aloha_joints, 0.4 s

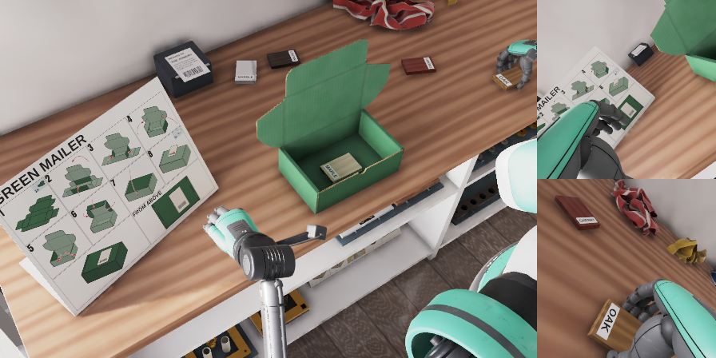R joints 15 65 10 57 72 -56 -22, 454 -701 864, 0 -1 -100, 97 -25 1, 54, tips 15 10 124, 21 79 126, 4 78 125, -13 78 122, -28 78 109. L joints 17 52 0 131 48 -75 20, 483 248 1007, 23 -5 -97, -94 25 -24, 79, tips 15 0 124, 21 -94 125, 4 -94 125, -12 -95 122, -28 -96 107. Torso joints 259. Base. Camera 18 594 1924, 46 -42 -78, -68 -73 -1
[0.296, 0.906, -0.007, 2.287, 0.830, -1.308, 0.342, 0.82, 0.015, 0.000, 0.124, 0.021, -0.094, 0.125, 0.004, -0.094, 0.125, -0.012, -0.095, 0.122, -0.028, -0.096, 0.107, 0.263, 1.132, 0.168, 1.001, 1.257, -0.983, -0.392, 0.56, 0.015, 0.010, 0.124, 0.021, 0.079, 0.126, 0.004, 0.078, 0.125, -0.013, 0.078, 0.122, -0.028, 0.078, 0.109, 0.259, 0.000, 0.000, 0.000]

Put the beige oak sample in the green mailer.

[0.299, 0.906, -0.008, 2.287, 0.830, -1.309, 0.342, 0.83, 0.015, 0.001, 0.124, 0.021, -0.094, 0.125, 0.004, -0.094, 0.125, -0.012, -0.095, 0.122, -0.028, -0.096, 0.106, 0.258, 1.141, 0.175, 1.013, 1.258, -0.997, -0.381, 0.38, 0.016, 0.034, 0.121, 0.021, 0.067, 0.124, 0.004, 0.071, 0.124, -0.012, 0.074, 0.121, -0.028, 0.076, 0.109, 0.259, 0.000, 0.000, 0.000]
